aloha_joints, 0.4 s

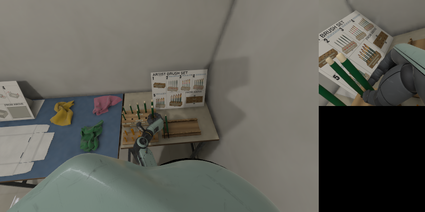R joints -64 -9 96 -65 -50 152, 438 394 878, 51 76 -42, 82 -57 -3, 2, tips 19 40 148, 21 70 150, 9 53 81, -14 50 72. Torso joints 707. Base. Head 40 54. Camera 86 47 1677, 45 37 -81, 64 -77 0
[-1.124, -0.151, 1.676, -1.135, -0.877, 2.646, 0.02, 0.019, 0.040, 0.148, 0.021, 0.070, 0.150, 0.009, 0.053, 0.081, -0.014, 0.050, 0.072, 0.707, 0.000, 0.000, 0.000, 0.692, 0.951]

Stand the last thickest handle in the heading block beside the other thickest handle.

[-1.123, -0.148, 1.665, -1.138, -0.874, 2.652, 0.06, 0.020, 0.037, 0.149, 0.021, 0.073, 0.150, 0.009, 0.053, 0.081, -0.014, 0.050, 0.072, 0.707, 0.000, 0.000, 0.000, 0.690, 0.951]
